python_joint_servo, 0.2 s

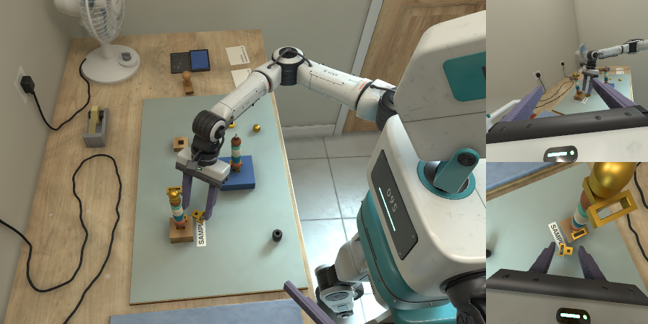R joints 81 48 -81 95 -92 73 -11, 538 -183 58, 19 28 -94, 83 -55 0, 59. L joints 1 44 22 134 -77 56 -30, 424 175 293, 56 -83 -7, -83 -55 -6, 128. Torso joints 378. Base. Camera 488 386 1015, -7 -60 -80, -99 11 1
right.servo_j([1.408, 0.844, -1.415, 1.664, -1.613, 1.270, -0.186])
right.gripper.move(0.059)
left.servo_j([0.021, 0.776, 0.386, 2.346, -1.348, 0.978, -0.522])
left.gripper.move(0.128)
torso.move(0.378)
base.move(0.000, 0.000, 0.000)

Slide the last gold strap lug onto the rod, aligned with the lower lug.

right.servo_j([1.373, 0.843, -1.428, 1.662, -1.639, 1.234, -0.188])
